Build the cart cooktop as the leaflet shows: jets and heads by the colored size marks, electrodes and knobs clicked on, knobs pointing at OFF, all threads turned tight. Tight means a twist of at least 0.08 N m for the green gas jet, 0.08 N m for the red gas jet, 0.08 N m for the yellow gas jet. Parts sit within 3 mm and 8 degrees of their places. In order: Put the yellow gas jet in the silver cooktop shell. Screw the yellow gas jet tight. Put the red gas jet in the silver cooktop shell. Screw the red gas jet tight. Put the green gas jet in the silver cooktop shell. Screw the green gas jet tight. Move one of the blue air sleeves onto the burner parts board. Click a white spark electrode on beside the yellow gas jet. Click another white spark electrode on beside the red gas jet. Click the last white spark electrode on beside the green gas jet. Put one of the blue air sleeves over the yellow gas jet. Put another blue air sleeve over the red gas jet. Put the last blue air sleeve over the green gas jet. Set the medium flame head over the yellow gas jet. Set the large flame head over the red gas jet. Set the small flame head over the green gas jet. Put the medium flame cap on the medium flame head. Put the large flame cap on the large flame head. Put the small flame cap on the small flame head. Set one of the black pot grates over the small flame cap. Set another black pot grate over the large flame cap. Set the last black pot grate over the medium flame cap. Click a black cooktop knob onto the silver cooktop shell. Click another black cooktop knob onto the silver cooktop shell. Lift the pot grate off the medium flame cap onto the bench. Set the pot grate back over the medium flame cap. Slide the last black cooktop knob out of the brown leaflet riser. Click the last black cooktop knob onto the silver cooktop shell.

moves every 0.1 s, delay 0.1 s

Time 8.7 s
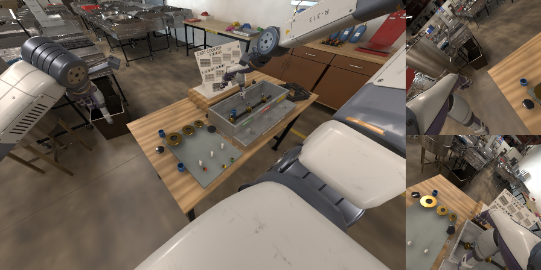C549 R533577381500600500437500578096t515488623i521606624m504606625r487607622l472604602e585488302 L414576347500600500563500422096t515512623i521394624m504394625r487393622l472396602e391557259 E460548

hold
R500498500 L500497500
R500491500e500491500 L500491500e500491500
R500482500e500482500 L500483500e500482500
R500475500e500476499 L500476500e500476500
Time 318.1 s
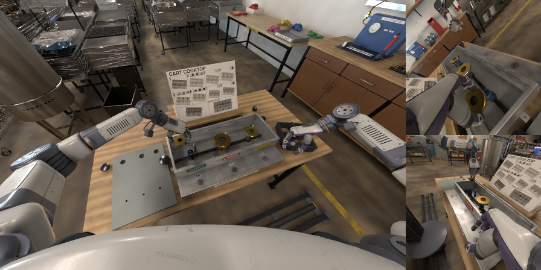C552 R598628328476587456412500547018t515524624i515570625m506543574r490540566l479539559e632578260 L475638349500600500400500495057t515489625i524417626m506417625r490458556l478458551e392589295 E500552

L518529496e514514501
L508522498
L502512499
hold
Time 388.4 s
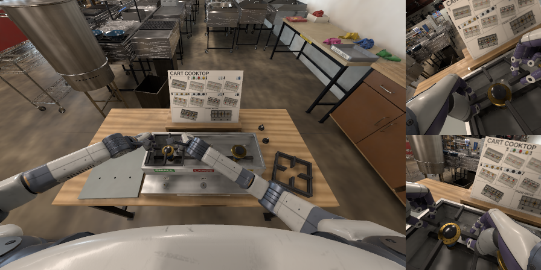C552 R471648346454588504503497600005t515533624i516560625m506545563r490543555l478542550e563625278 L438648347522598503497503400005t515467624i516440625m507455563r490458556l478458551e369585263 E500552

R501502500i499502500m500499506r500499507l501498506 Lt500502500m500503505r500500504l501502505
R501502500m500500502 L499501500m500502504r500500502l500500503
Rm500500502r500500504l501500504 Lr500500502l500500503
R500501501m500500502r500500502l500500502 Lr500500502
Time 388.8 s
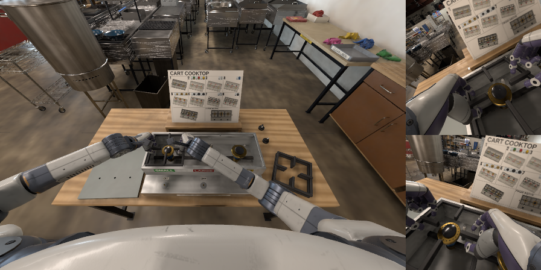C552 R471648346454589504503497600018t515524624i515570625m506544570r490541562l478539556e563625277 L437648347522598502497503400017t515476624i515430625m507458569r490460562l479461557e369585262 E500552

Rr500500502 Lm500499502r500500502l501501502
R500500500m500500502l500500501 Lr500500502
R500495500m500500502 L500495500r500500502
R500485500m500500502 L500485500m499499501
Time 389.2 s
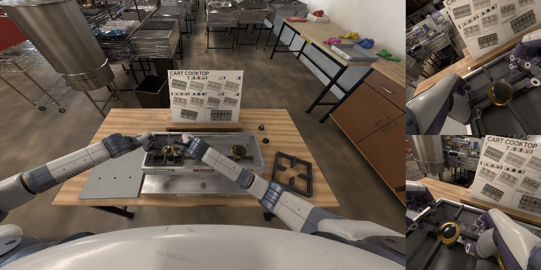C552 R471649346454589504503497600018t515524624i515570625m506543572r490541566l478539559e563625277 L437648347522598502497503400017t515476624i515430625m507458573r490460565l479461559e369585262 E500552

R506479499500501500500 L507480500
R519482497500502500500 L520482500500501500500m500499501
R533489495500503500500 L533488499499503500500m500499501
R542495493499503500500e534500489 L542493498499504500500
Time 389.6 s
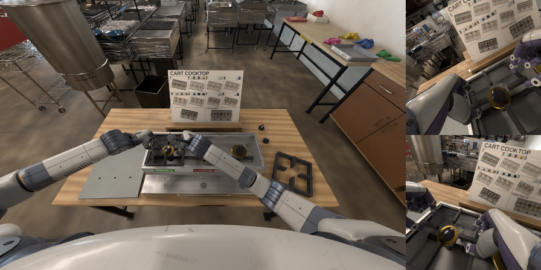C552 R473643346454589504504497600018t515524624i515570625m507543574r490541566l478539560e565625278 L439643347522598502497503400017t515476624i515430625m506457573r490460566l479461559e369584264 E500552

R546497493499503500500e538498487 L546497498500504500500
R546499493500504500500e539497484 L547499497500504500500
R545499493500504500500 L546499497500503500500
R545499492500503500500 L546498497500503500500
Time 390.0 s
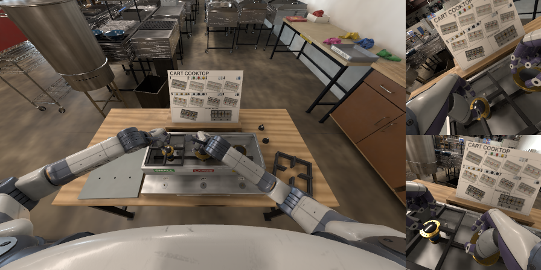C552 R492641343454588507509497600018t515524624i515570625m507543574r490541566l478539560e580624272 L458640345522598500491503400017t515476624i515430625m506457574r490460566l479461559e377593272 E500552

R546498493500503500500 L546498498500504500500
R545499493500503500500 L546499498500504500500e530515523
R545499493500504500500 L546499497500503500500e531514523
R545499492499504499500 L546499497500503500500
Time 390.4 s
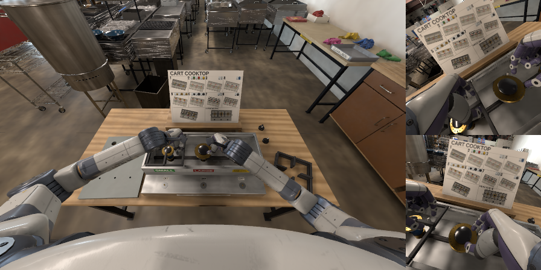C552 R511640339454588509514497599018t515524624i515570625m507543574r490541566l478539560e595621263 L477640344522598499486502401017t515476624i515430625m506457574r490460566l479461559e389601281 E500552

R545499492499503499500e538480480 L546498497500504500500
R545498493500503500500e538476479 L546498498500504500500
R546498493500504500500e537473477 L546498498500503500500
R546499493500504500500e535471476 L547499497501503500500
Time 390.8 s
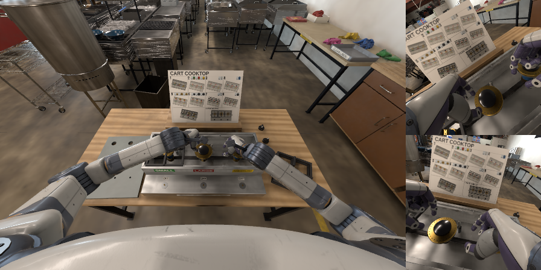C552 R530639336455589511519497598018t515524624i515570625m507543574r490541566l478539560e611613254 L496639342522598498481502402017t515476624i515430625m506457574r490460566l479461559e404606289 E500552

R546499493500503500500 L547498497501504500500
R545499493500503500500 L546499497500504500500
R545498493500504500500 L545498498500503500500
R545499493500504500500 L545499497500503500500e539501512
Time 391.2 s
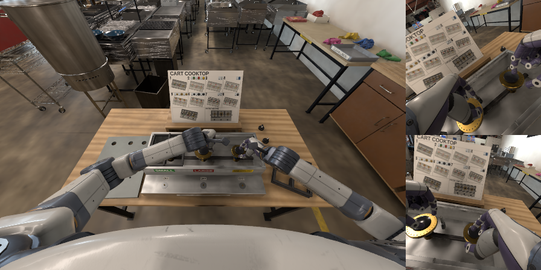C552 R548639333456589513524497597018t515524624i515570625m507543574r490541566l478539560e624601244 L515638341521598497476503403017t515476624i515430625m506457574r490460566l479461559e420609295 E500552

R541499493500503500500 L542499497500503500500e535499511
R534499494500502500500 L535498498500503499500
R523499496500502500500 L524499499
R511499499 L511499499
